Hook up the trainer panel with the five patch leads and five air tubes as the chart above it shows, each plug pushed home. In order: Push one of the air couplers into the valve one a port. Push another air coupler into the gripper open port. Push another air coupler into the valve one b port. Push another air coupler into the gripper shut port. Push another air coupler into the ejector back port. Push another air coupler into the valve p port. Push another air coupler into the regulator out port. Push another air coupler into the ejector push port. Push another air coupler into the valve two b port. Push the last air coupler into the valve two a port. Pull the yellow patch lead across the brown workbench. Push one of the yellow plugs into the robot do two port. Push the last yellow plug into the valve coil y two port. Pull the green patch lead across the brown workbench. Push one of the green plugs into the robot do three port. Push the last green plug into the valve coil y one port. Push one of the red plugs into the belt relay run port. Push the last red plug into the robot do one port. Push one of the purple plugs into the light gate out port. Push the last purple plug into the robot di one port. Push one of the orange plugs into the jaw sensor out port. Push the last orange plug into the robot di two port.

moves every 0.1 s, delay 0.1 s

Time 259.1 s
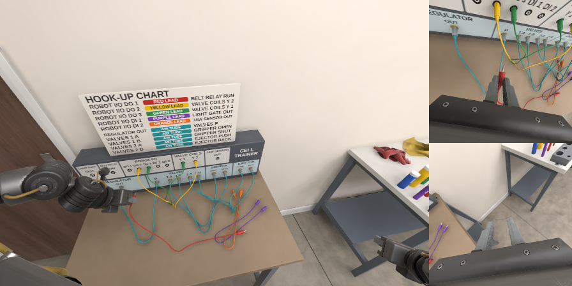C540 R627639300529573562591500458030e655579214 L419647342518588543598482496012e352573284 E516540

L444483533492488510500
L446485534493489510500e507501516
L453495533494491508500e508501517
L465511531496493507500e509508517
L480523524498496504500e509514513
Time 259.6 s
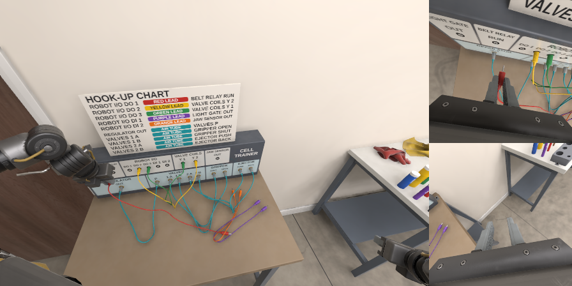C540 R627639300529573562591500458030e655579214 L394641358497594534599497516012e354570290 E516540

L491526518
L497520511
hold
L501504501
hold
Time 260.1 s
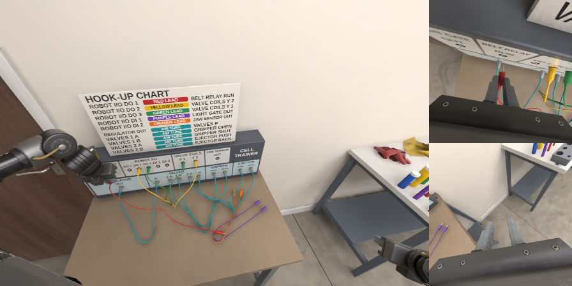C540 R627639300529573562591500458030e655579214 L390650364494594533598500518012e357575294 E516540

hold
L501500500
hold
L498500502
L494500506501500500500
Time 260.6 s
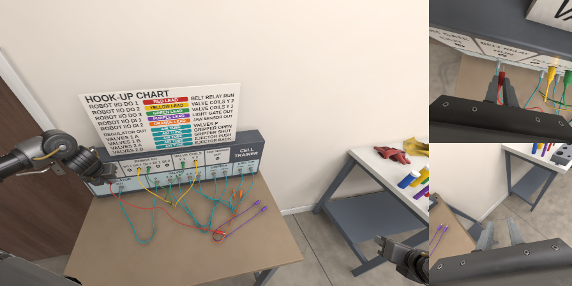C540 R627639300529573562591500458030e655579214 L390650364494594533598500518012e357575294 E516540

L493500510
L494500510
L497500510
L497500511
L498500510
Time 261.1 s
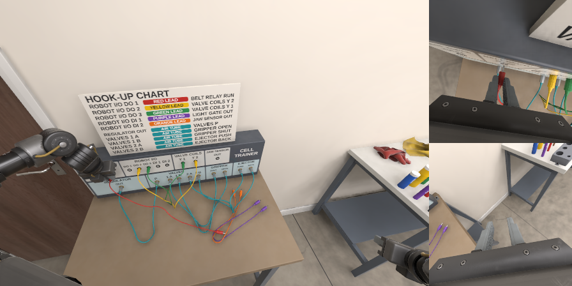C540 R627639300529573562591500458030e655579214 L387650369494594534598500518012e358576295 E516540

hold
hold
R500500501 L501501503
hold
hold
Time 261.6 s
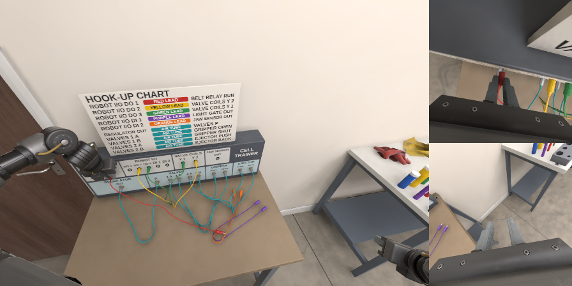C540 R627639300529573562591500458030e655579214 L387650371494594534598500518012e359577297 E516540

L501501504
L500501509
L499501512
L499501513
L499501512
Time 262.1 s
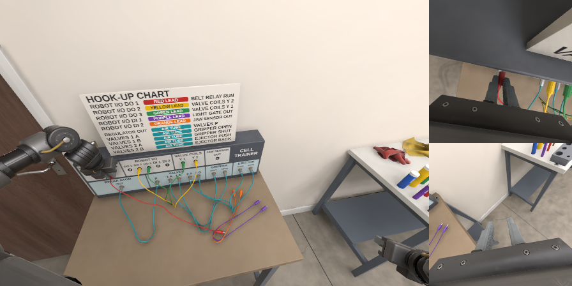C540 R627639301529573562591500458030e655579215 L386650373494594533598500518012e360578299 E516540

L500501509
L500501506
L501501501
L502501500
L502501500
